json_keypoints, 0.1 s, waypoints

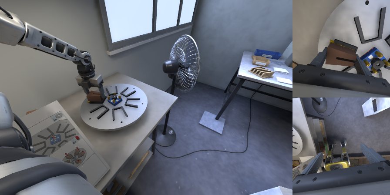R 375 -149 1286, 0 0 -100, 0 -100 0, 110. L 394 509 966, 0 0 -100, 36 -93 0, 73. Base. Head 28 41. Camera 114 40 1350, 67 36 -65, 47 -88 0
{"right": {"points": [374.8, -148.9, 1405.8, 374.9, -83.8, 1285.8, 374.8, -213.8, 1285.8]}, "left": {"points": [394.7, 508.6, 1086.1, 411.0, 465.0, 966.0, 377.6, 552.3, 966.2]}, "base": [0.0, 0.0, 0.000], "head": [0.490, 0.708]}

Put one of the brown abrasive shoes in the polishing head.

{"right": {"points": [374.9, -148.5, 1405.9, 375.0, -83.5, 1286.0, 374.9, -213.5, 1285.9]}, "left": {"points": [394.2, 507.1, 1086.0, 413.3, 457.9, 966.0, 375.6, 556.8, 966.0]}, "head": [0.489, 0.707]}
